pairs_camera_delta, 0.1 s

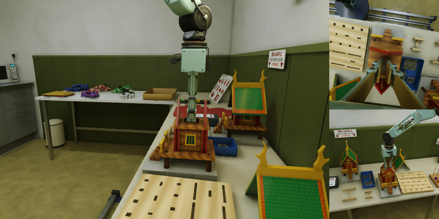R 103 22 797, 0 97 23, 15 -23 96, 15. Camera 427, 0 -97 -23

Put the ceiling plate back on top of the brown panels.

position x=+0 y=+0 z=+0 grip=+24
